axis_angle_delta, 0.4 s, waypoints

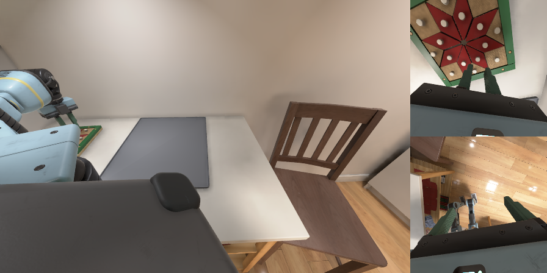R 385 -277 276, 0 0 -100, 0 -100 0, 110. L -35 847 82, 0 0 -100, 85 53 0, 27. Base. Head 57 37. Camera 196 73 426, 43 67 -60, 84 -54 0

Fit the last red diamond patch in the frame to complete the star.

right position: 0.0 0.0 0.0
left position: 0.8 -0.6 6.1; rotation: 0.23 -0.97 -0.08 0.7
base: 0.0 0.0 0.0
